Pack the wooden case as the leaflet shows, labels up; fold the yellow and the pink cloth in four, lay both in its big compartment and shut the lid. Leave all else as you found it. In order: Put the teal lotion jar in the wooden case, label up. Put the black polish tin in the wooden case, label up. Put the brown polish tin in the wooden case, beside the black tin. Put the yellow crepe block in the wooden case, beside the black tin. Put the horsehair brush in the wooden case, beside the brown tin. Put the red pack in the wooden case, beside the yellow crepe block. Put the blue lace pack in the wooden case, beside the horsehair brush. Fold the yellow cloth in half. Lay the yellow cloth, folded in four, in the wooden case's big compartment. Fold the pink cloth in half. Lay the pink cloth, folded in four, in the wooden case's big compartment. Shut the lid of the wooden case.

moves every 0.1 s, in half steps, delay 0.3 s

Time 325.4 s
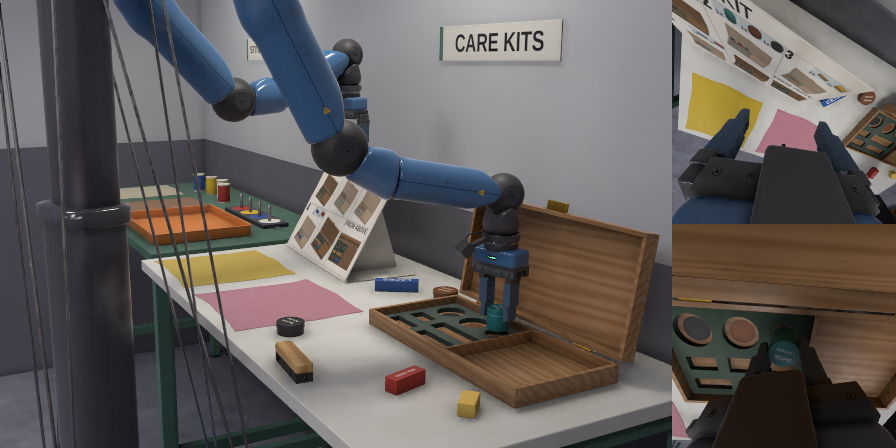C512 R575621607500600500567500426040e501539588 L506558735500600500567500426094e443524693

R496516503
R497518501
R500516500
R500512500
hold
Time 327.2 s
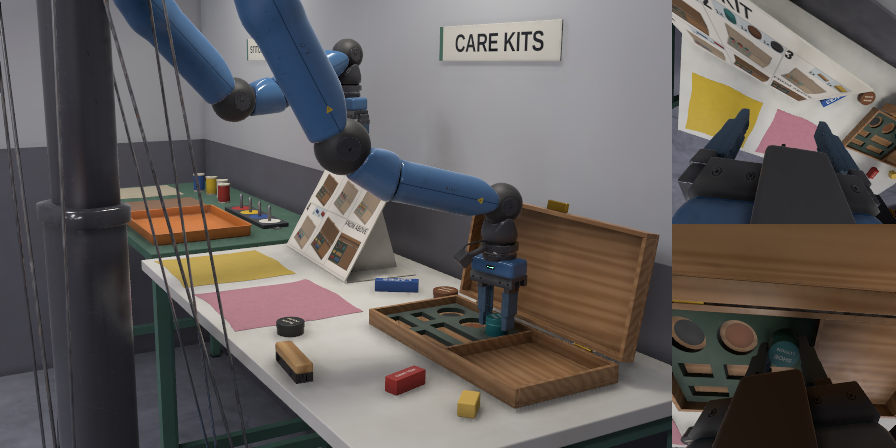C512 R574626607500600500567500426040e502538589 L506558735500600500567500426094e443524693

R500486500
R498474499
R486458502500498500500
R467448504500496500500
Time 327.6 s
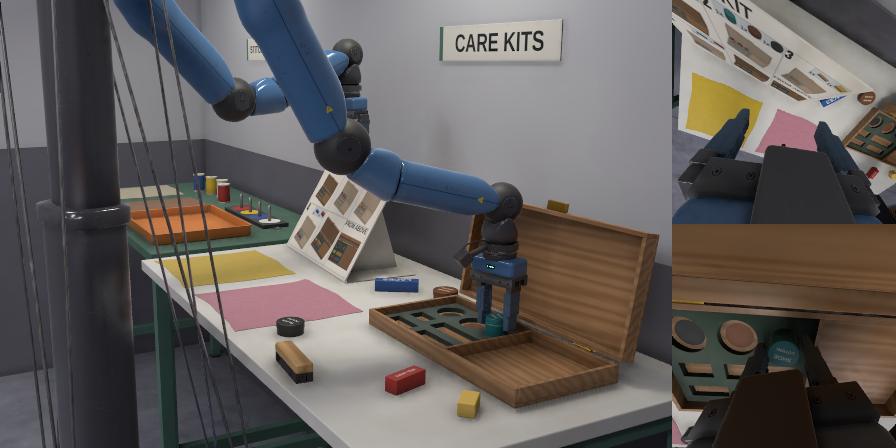C512 R575625607500600500567500426048e502538589 L506558735500600500567500426094e443524693

R435460507500494500500
R408476512500492500500
R394488515499492502500
R392494514499492502500
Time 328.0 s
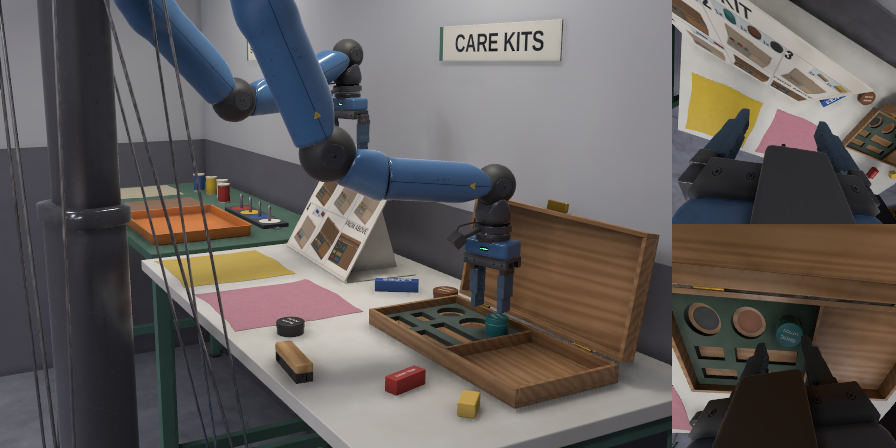C512 R570616608501600500568500427048e496541587 L506558735500600500567500426094e443524693

R394498515500492500500
R394498515500492500500
R394498515499490502500
R394498515501490503500
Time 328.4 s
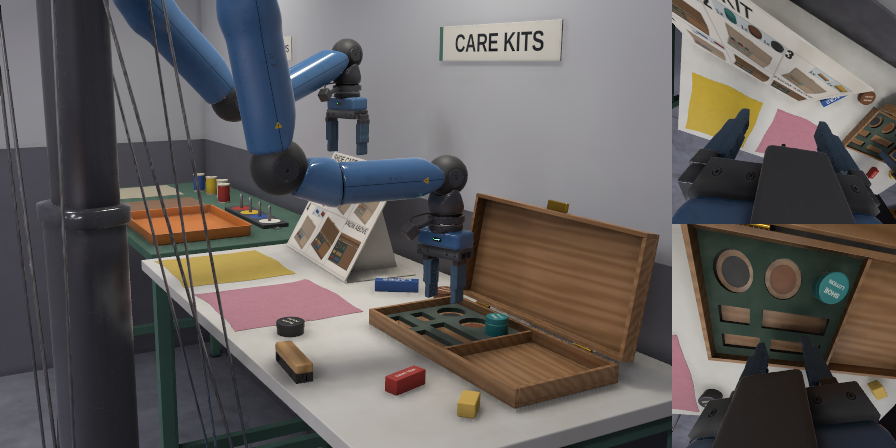C512 R547613611500600500573499431048e475546583 L506558735500600500567500426094e443524693

R395498513502492501500
R395498513500492500500
R394500515500492500500
R396500515502492501500
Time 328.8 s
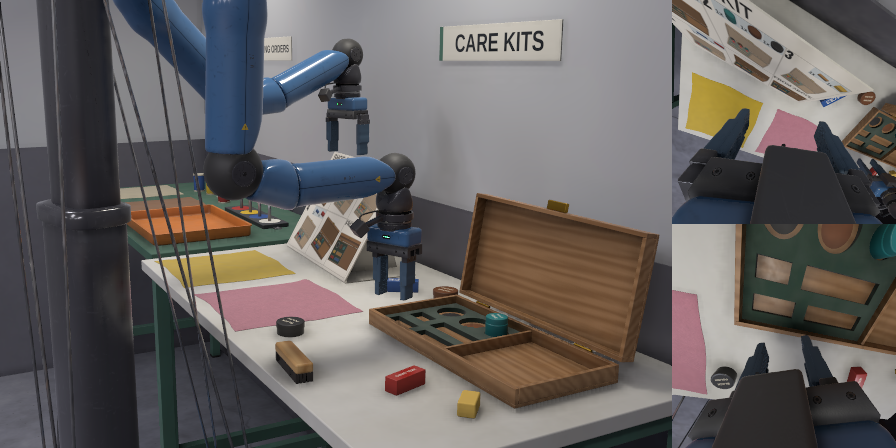C512 R524613614500600500577500436048e457547575 L506558735500600500567500426094e443524693

R396500515501492503500
R396504515501492503500
R399512513502492501500
R408520512502492501500
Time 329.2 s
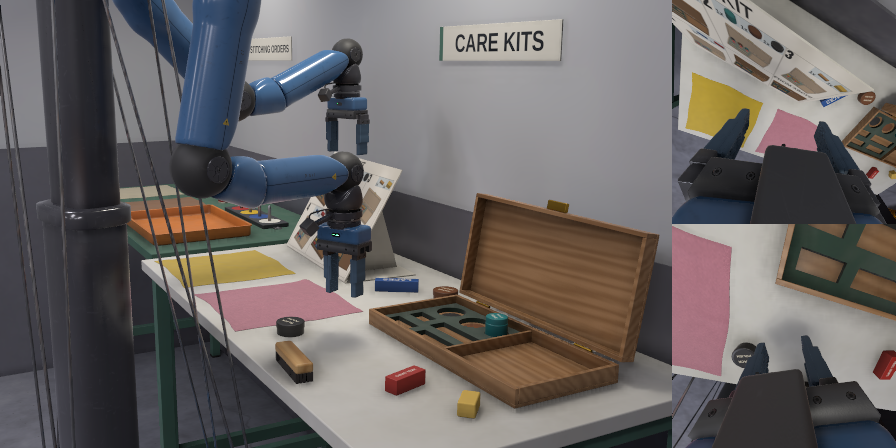C512 R500612617501600499581499441048e446544562 L506558735500600500567500426094e443524693

R436528510499494502500
R466532506
R487522505
R495508502
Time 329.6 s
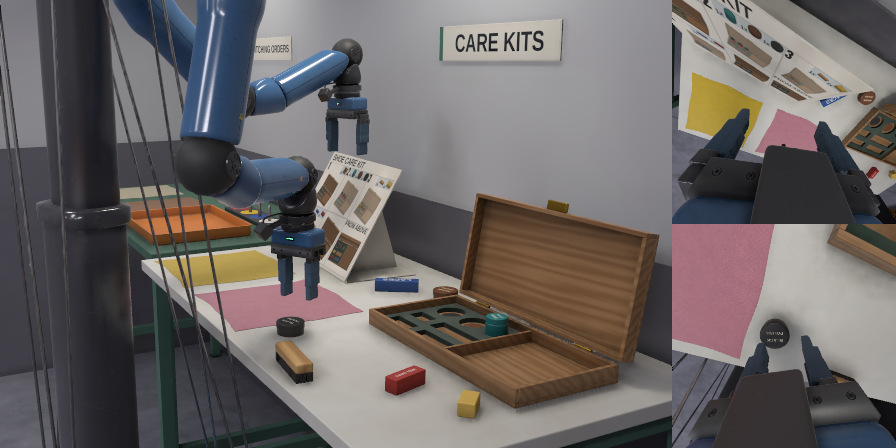C512 R480615620501600500584499446048e451540547 L506558735500600500567500426094e443524693

R499502502502500501500
hold
hold
hold
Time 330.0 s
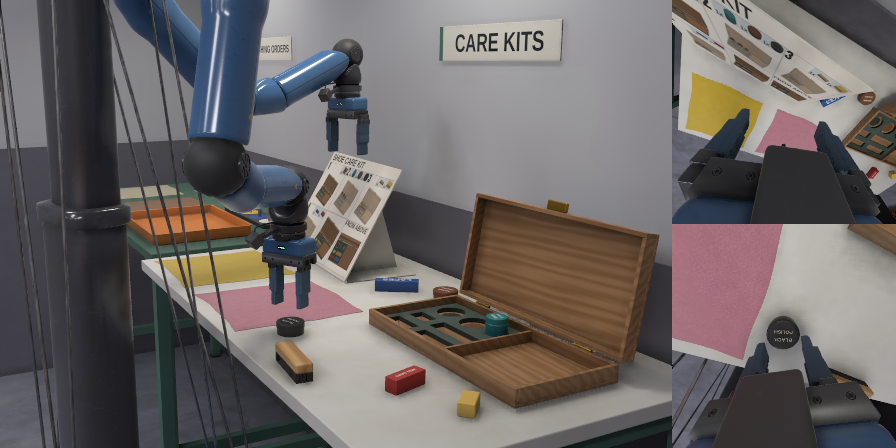C512 R477619620500600499585499447048e454541547 L506558736500600500567500426094e443524693

R500498500500500500530
hold
hold
hold
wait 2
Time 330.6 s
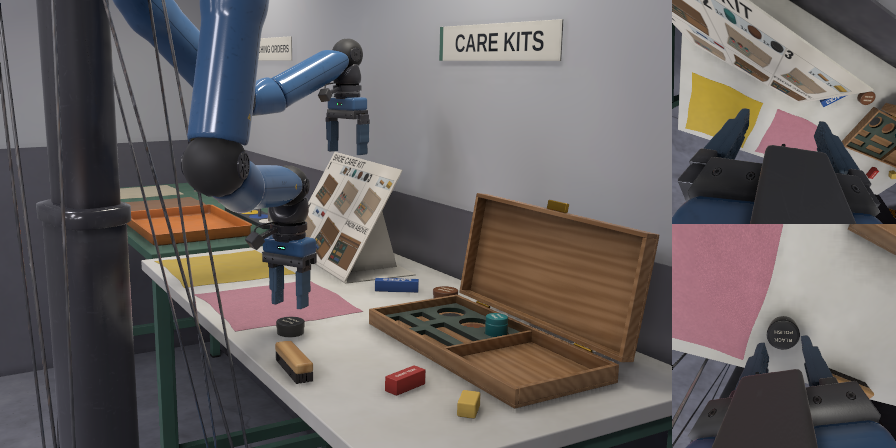C512 R477619620500600500585500447048e454541547 L506558735500600500567500426094e443524693

hold
hold
R500502500
R499514502
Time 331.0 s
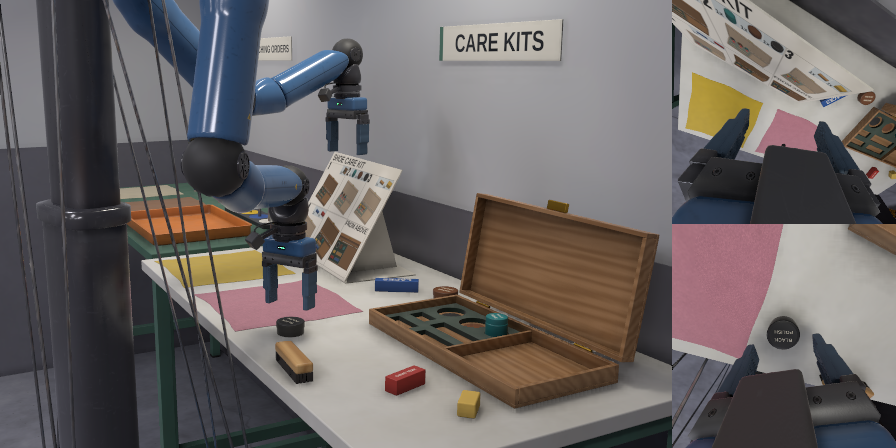C512 R477619620500600500585500447078e454541547 L506558735500600500567500426094e443524693

R499526502
R499536502
R500540500
R500536500
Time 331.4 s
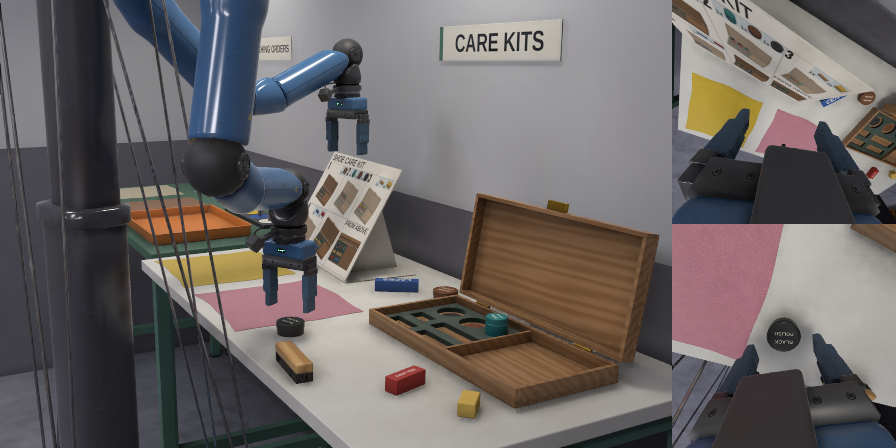C512 R477621621500600500585500447078e454541547 L506558735500600500567500426094e443524693

R500528500
R500514500
hold
hold
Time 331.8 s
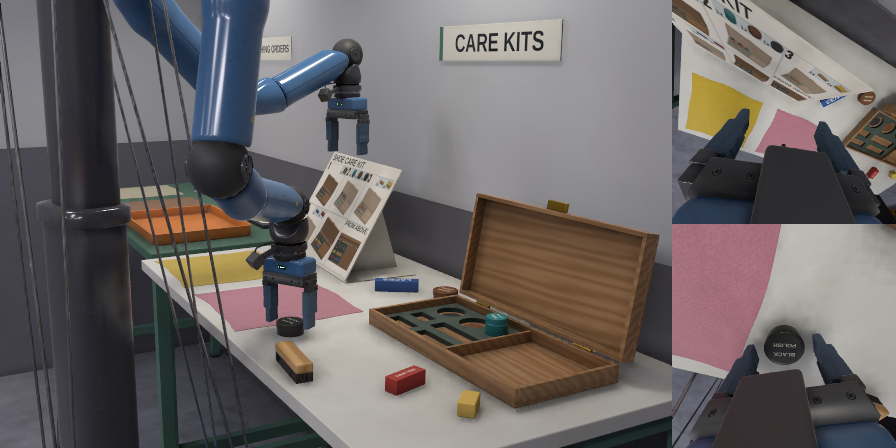C512 R477630621500600500585500447078e455542549 L506558735500600500567500426094e443524693

R500500500500500500474
hold
hold
hold
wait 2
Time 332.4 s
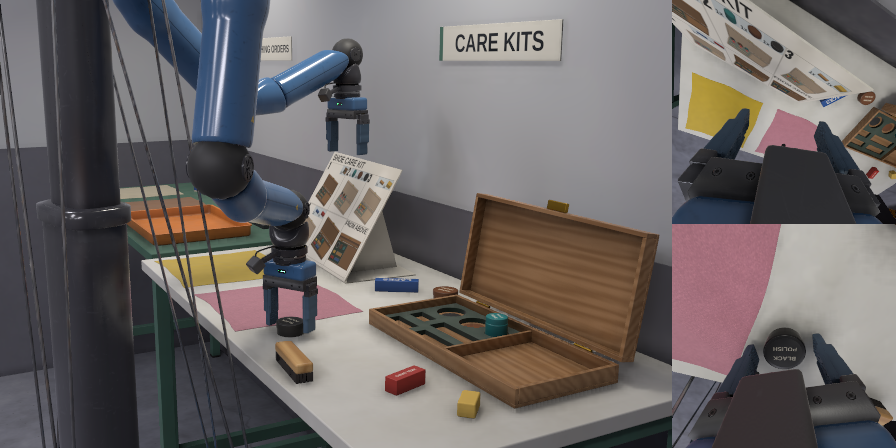C512 R477631621500600500585500447073e455542550 L506558735500600500567500426094e443524693

R498496499
R498486499
R504474500
R524460505
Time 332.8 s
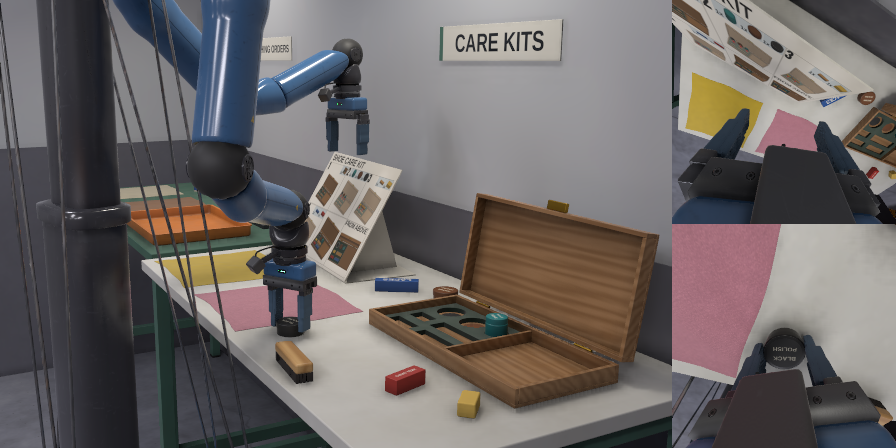C512 R477631621500600500585500447055e455542550 L506558735500600500567500426094e443524693

R546450510500498500500
R570454520500494500500
R588466524500494500500
R599476524500494500500
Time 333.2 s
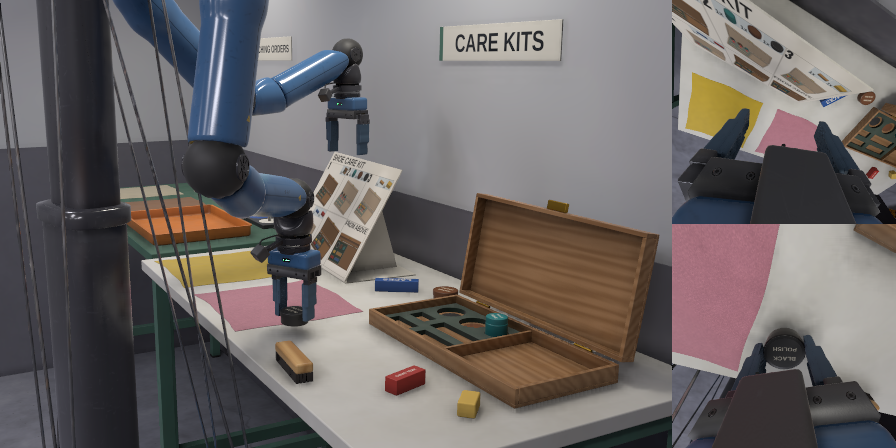C512 R480624621500600500585500447055e454542550 L506558735500600500567500426094e443524693

R602482523500494500500
R602484523501494498500
R602488523499492497500
R602490523498492499500
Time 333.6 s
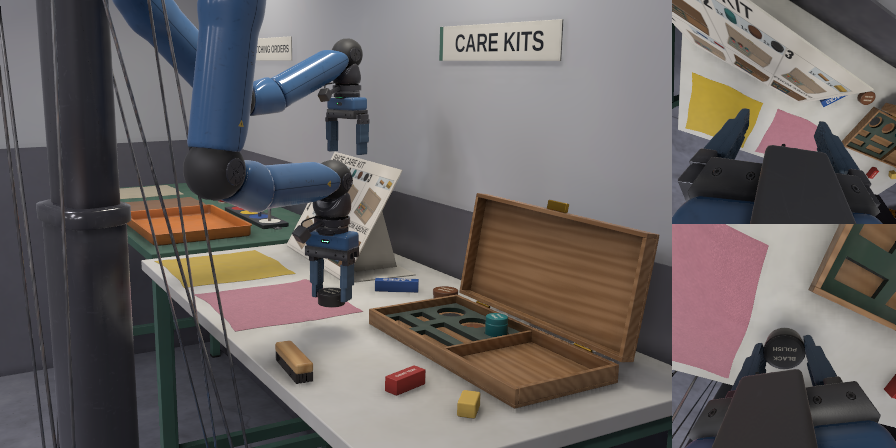C512 R500617626499600500587501451055e452545562 L506558735500600500567500426094e443524693

R602492523500492500500
R602494523501490498500
R600496522499488497500
R600498522498488499500
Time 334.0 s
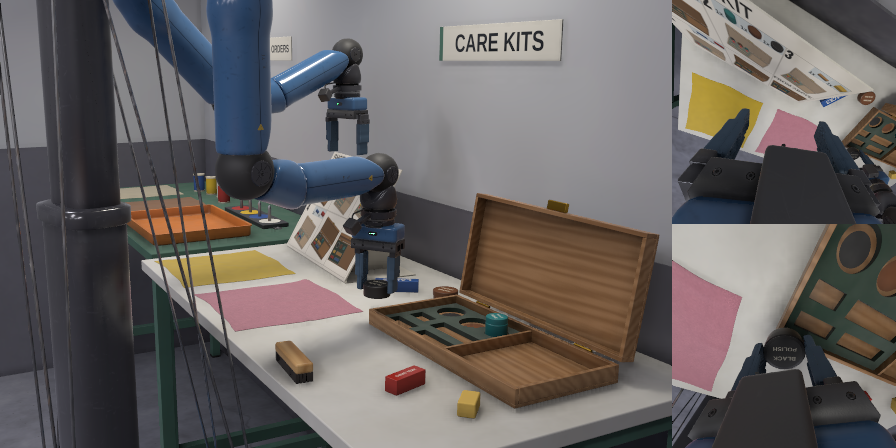C512 R522614631499600500590501456055e462547577 L506558735500600500567500426094e443524693

R600504522500488500500
R589518522501488498500
R574530517499490497500
R542536509
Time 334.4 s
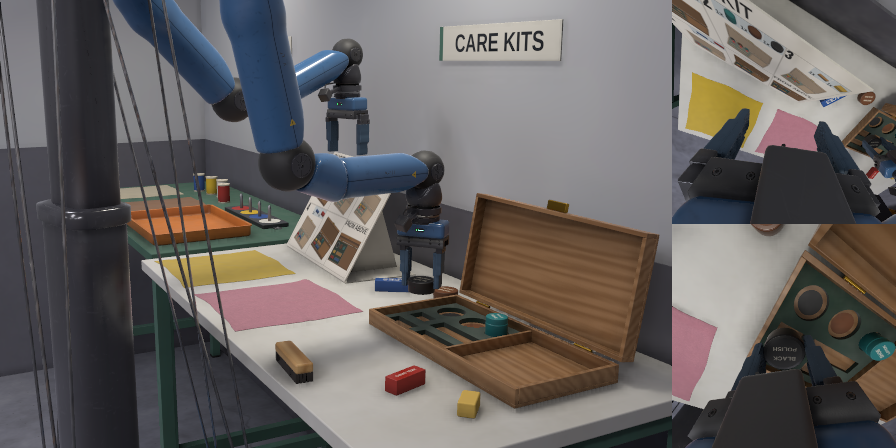C512 R545614637499600500593501464055e478546589 L506558735500600500567500426094e443524693

R514536504
R497524501
R497508501
hold
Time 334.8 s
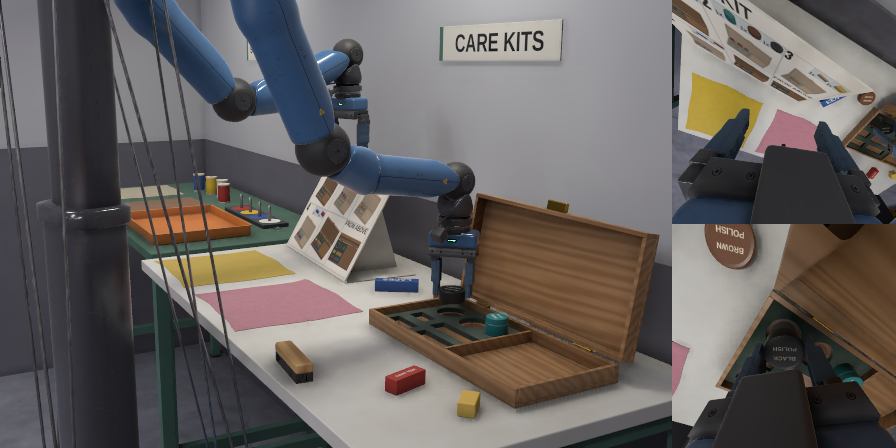C512 R558621640500600500595500470055e493540598 L506558736500600500567500426094e443524693

hold
hold
R500506500
R498510499
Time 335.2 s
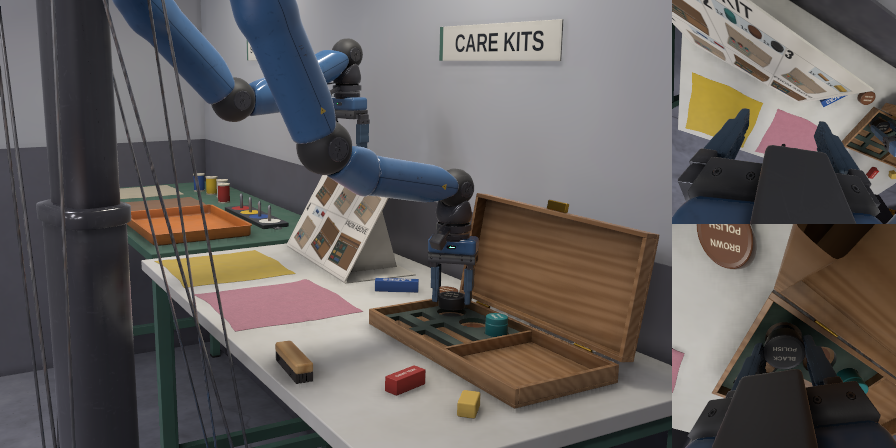C512 R558624640500600500595500470055e494540599 L506558735500600500567500426094e443524693

R498514499
R500516500
R500514500
R500512500
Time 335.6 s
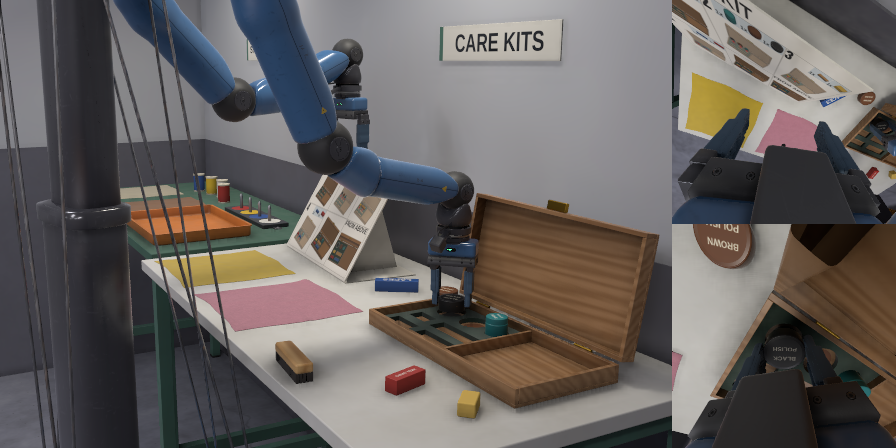C512 R558625640500600500595500470055e495540599 L506558735500600500567500426094e443524693

R500508500
hold
hold
R498500499
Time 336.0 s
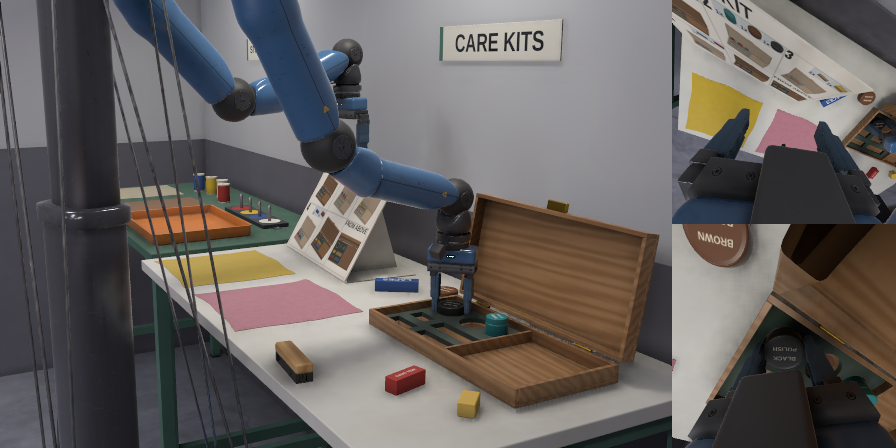C512 R558629640500600500595500470055e496539600 L506558735500600500567500426094e443524693

hold
hold
R500500500500500500507
hold
hold
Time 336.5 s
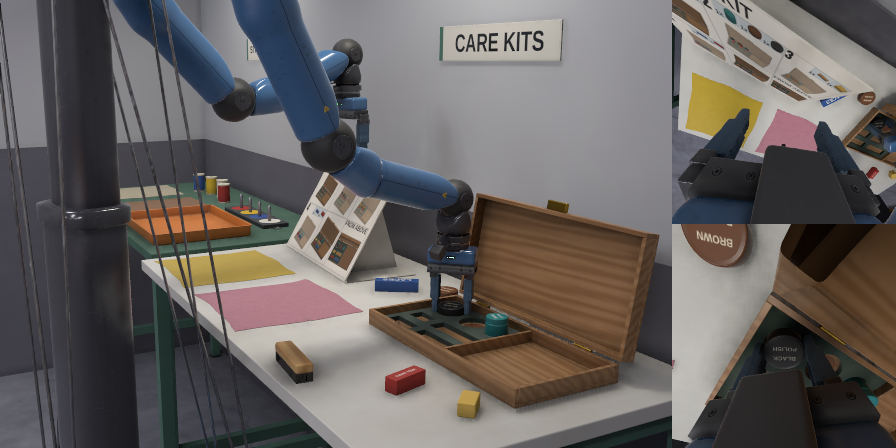C512 R558629640500600500595500470055e496539600 L506558735500600500567500426094e443524693

hold
R500496500
R500484500
R497472501502502501500
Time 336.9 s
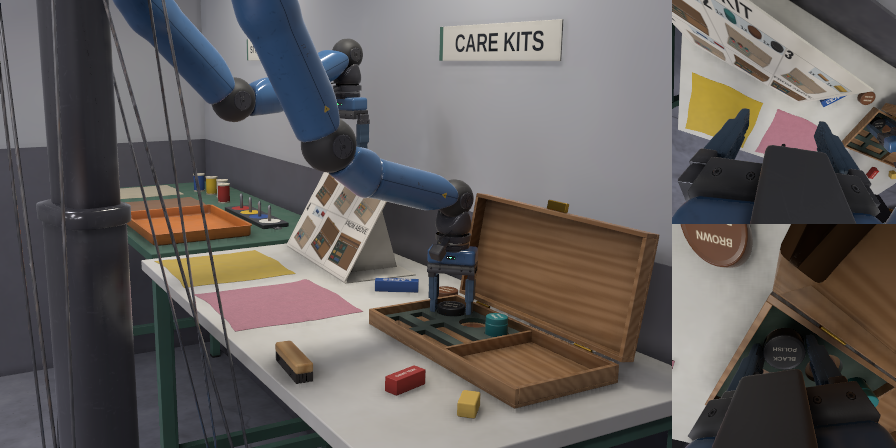C512 R558629640500600500595500470062e496539600 L506558735500600500567500426094e443524693

R492460512504510500500
R485454522507520499500
R481460535511528496500
R477474544511532494500
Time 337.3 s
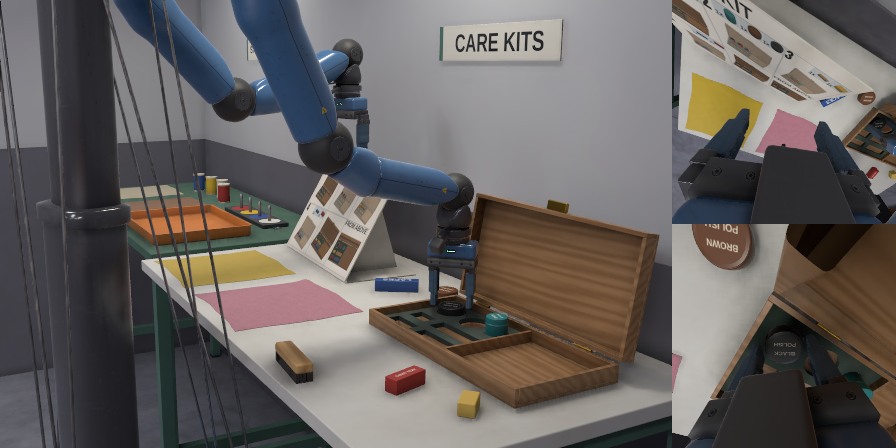C512 R558625640500600501595500468062e495540599 L506558735500600500567500426094e443524693

R474484556511534494500
R472488564514534493500
R480486572513534491500
R490486575511534490500
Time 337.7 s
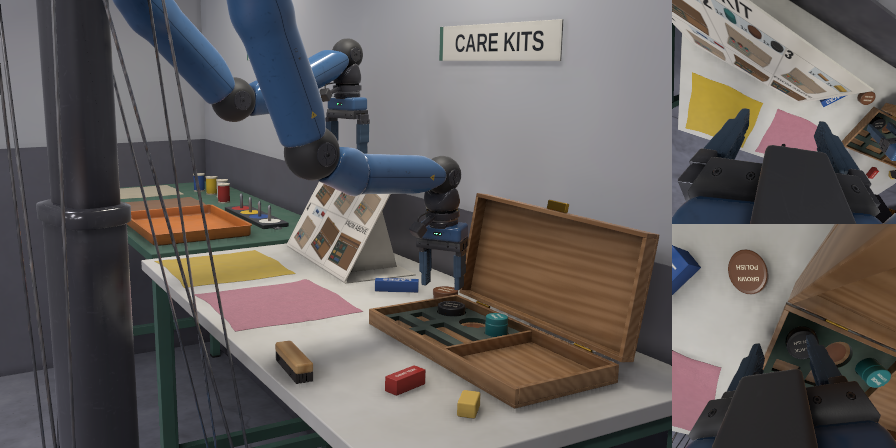C512 R553617649505600508586500448062e489542597 L506558735500600500567500426094e443524693

R508488563512534488500
R524492544512534488500
R533498533510532487500
R534508527508530488500
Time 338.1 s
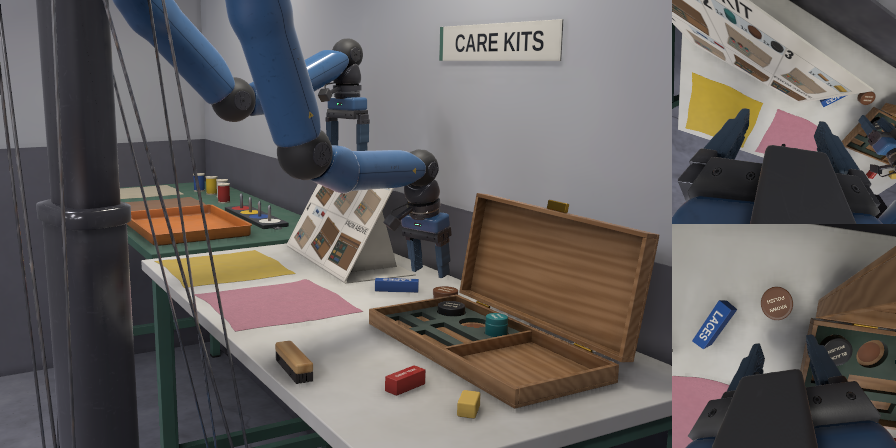C512 R550614665515598515569500428062e486542600 L506558735500600500567500426094e443524693

R531520519506522492500
R523528513503512493500
R513518506502506496500
R502506501
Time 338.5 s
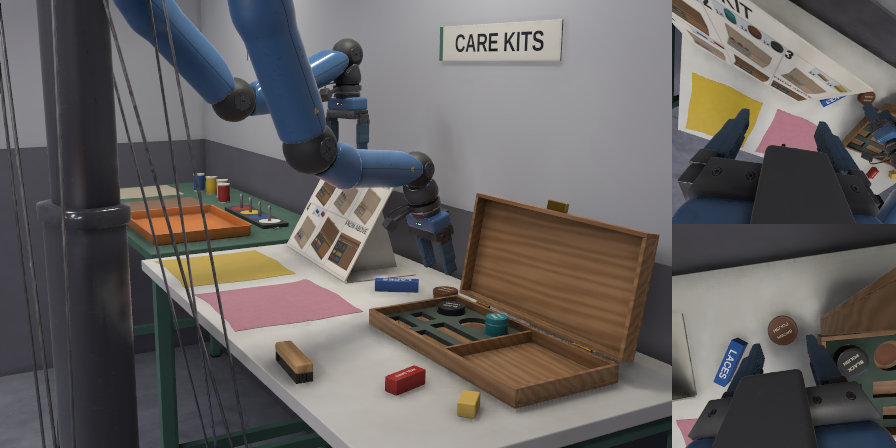C512 R557615672528595516550500413062e488540604 L506558735500600500567500426094e443524693

hold
R498500499
hold
hold
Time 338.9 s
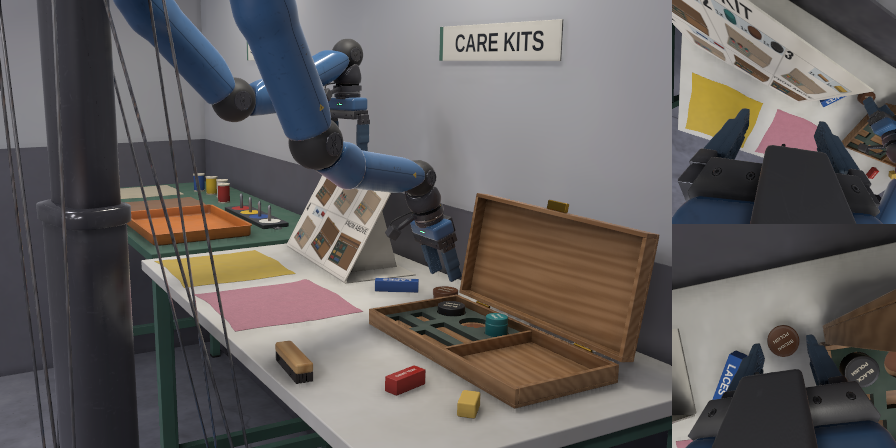C512 R559619673530594516547500411062e490539607 L506558736500600500567500426094e443524693

R502512505500500500516
R505524509498500499500
R507534508
R508540506
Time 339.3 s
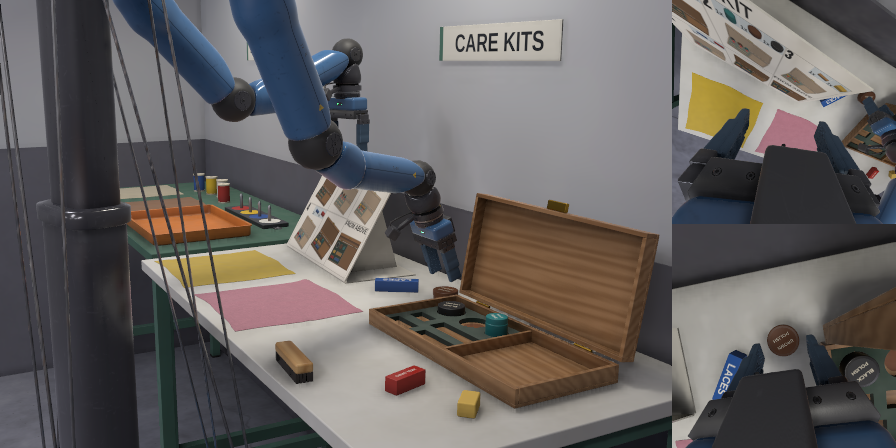C512 R559619673530594516547501412062e490539607 L506558735500600500567500426094e443524693

R507536503
R505524503
R504512502
hold
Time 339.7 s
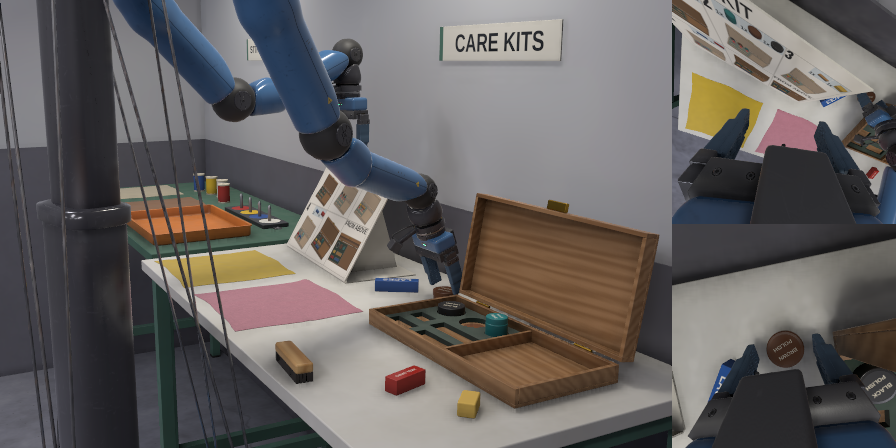C512 R561627675530594516547500412078e495535613 L506558735500600500567500426094e443524693

hold
hold
R498500499500500500475
hold
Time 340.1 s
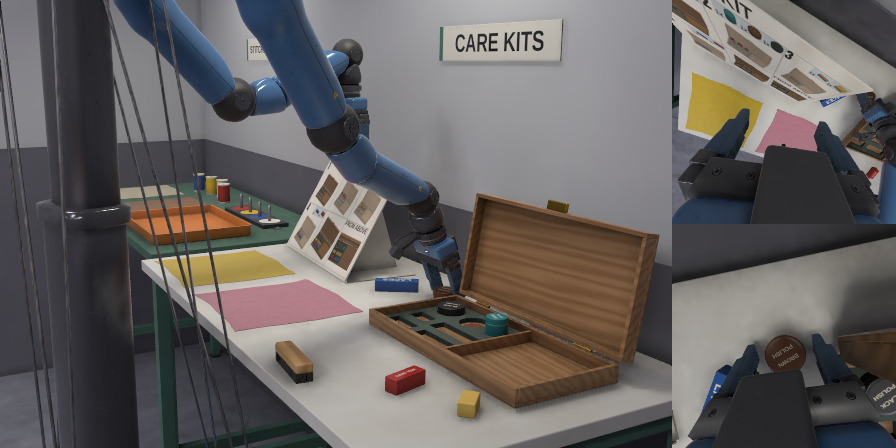C512 R562630675530594516547500412078e498532616 L506558735500600500567500426094e443524693

hold
R500498500
hold
hold
R500492500
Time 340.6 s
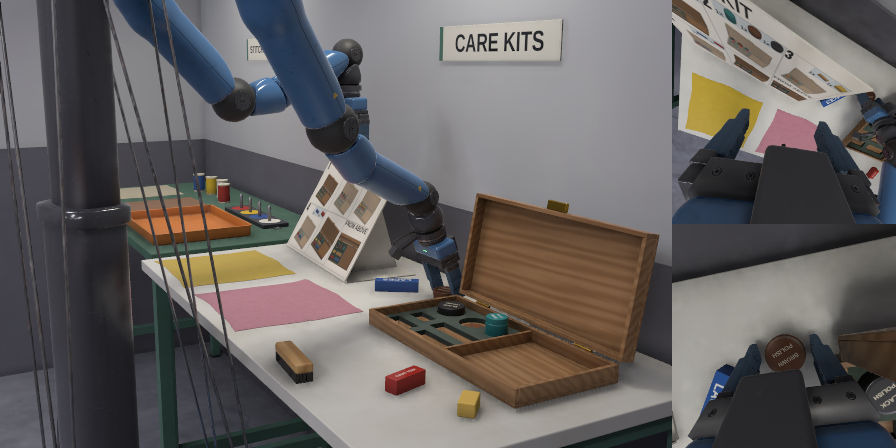C512 R562630675530594516547500412063e498533616 L506558735500600500567500426094e443524693

R500480500500500500497
R489464495
R472444489
R459440470
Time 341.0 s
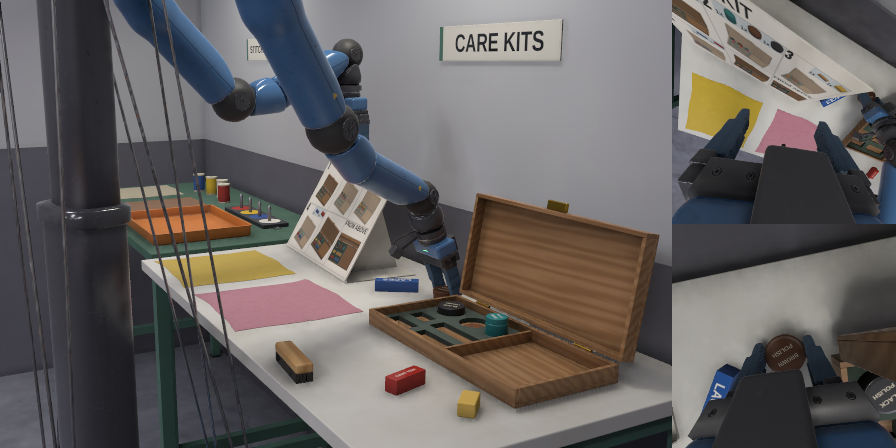C512 R562629675530594516547500412055e497533615 L506558735500600500567500426094e443524693

R457450440
R471466416502502501500
R497480402
R520488399500500500500
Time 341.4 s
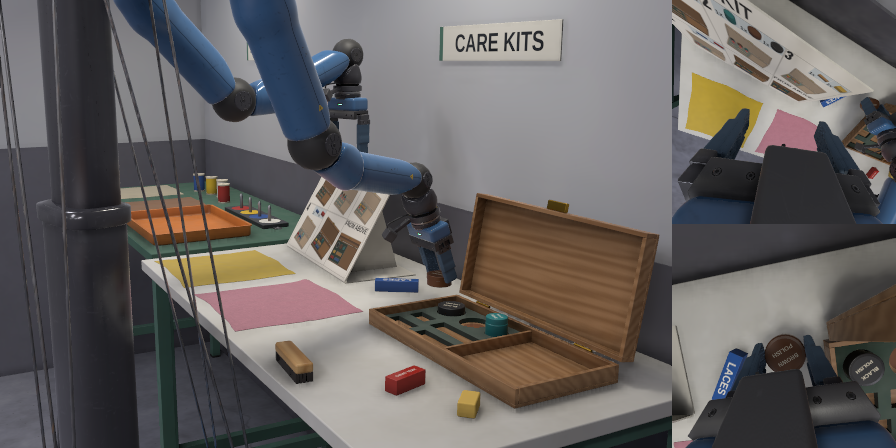C512 R557618672530594516547500412055e488540606 L506558736500600500567500426094e443524693

R535494402
R543498403
R547502405
R544510410
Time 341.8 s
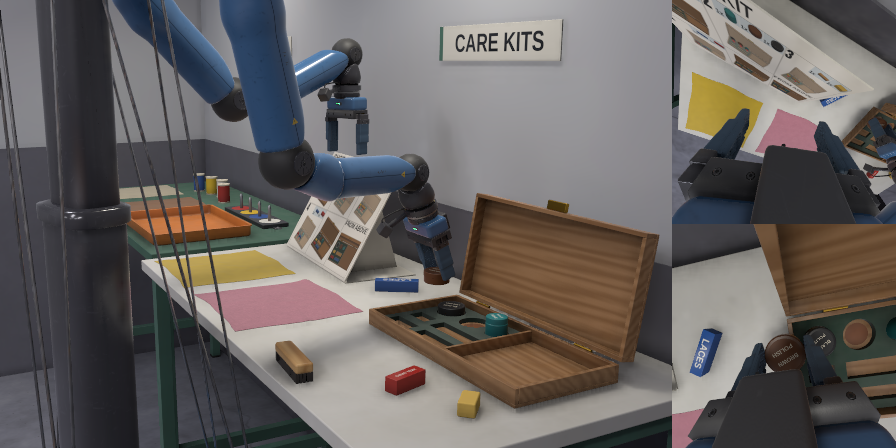C512 R555613652530594516546501411055e478546591 L506558735500600500567500426094e443524693

R541526422498500499500
R530536445
R516540475
R505532494
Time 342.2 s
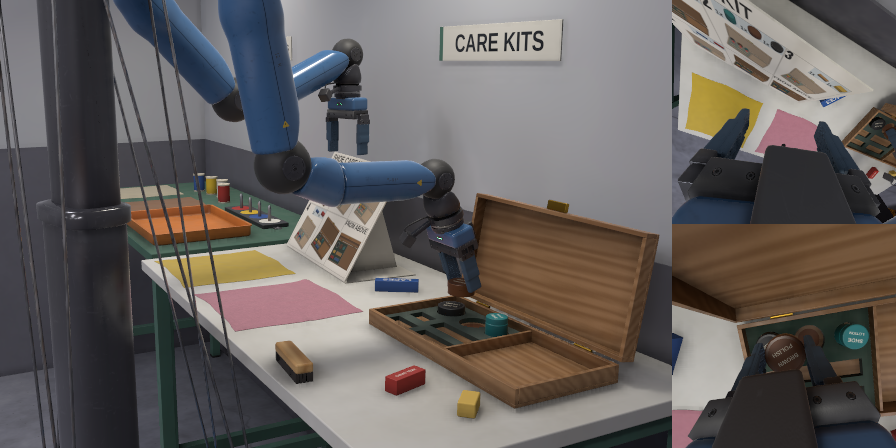C512 R565614631530594517546501411055e477546586 L506558735500600500567500426094e443524693

R500516500
R497504501
hold
hold
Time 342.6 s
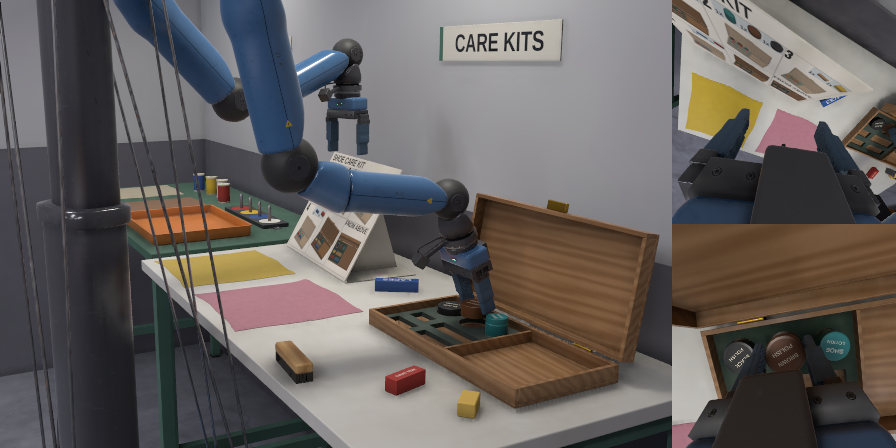C512 R569622624530594516546500411055e480546585 L506558735500600500567500426094e443524693

hold
hold
R500508500
R501516498
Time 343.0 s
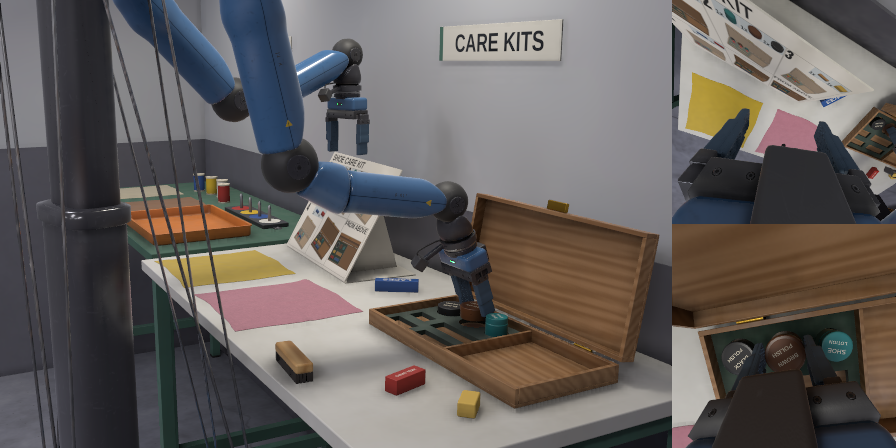C512 R569622624530594516546500411055e480546585 L506558735500600500567500426094e443524693

R501520498
R498520499
R498512499
R500504500
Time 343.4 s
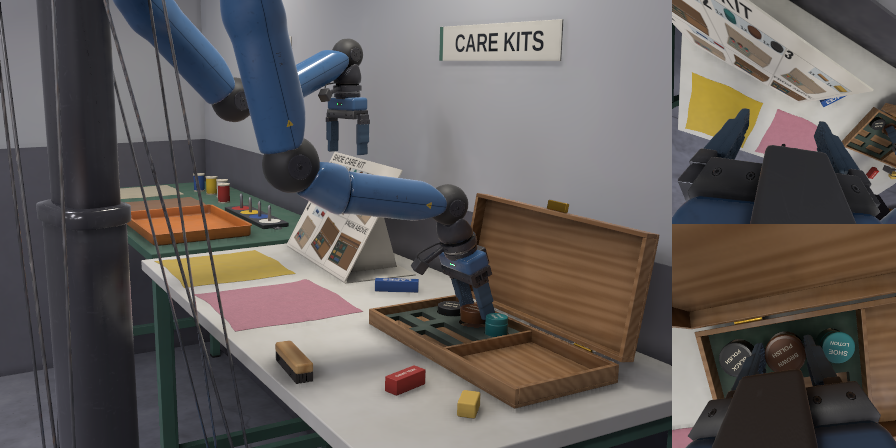C512 R569624624530594516546500411055e480546586 L506558735500600500567500426094e443524693

hold
hold
hold
R500500500500500500507
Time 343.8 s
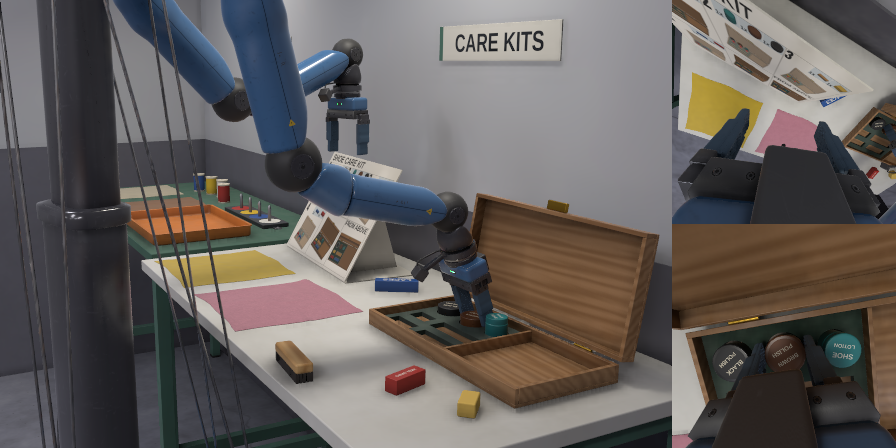C512 R569627624530594516546500411055e481545586 L506558735500600500567500426094e443524693

hold
hold
hold
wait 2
R500492500
